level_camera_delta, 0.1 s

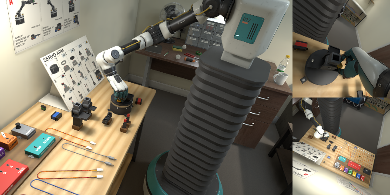R -29 662 956, 1 100 0, 83 -1 -56, 7, tips 8 32 124, 21 62 126, 6 45 69, -10 41 62, -21 41 56. Base. Camera 758, 10 55 83, 99 -17 0

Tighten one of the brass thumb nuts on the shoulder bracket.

R500500500500500500493t511513496i497489496m500500499r500500500l501500499 B500500500
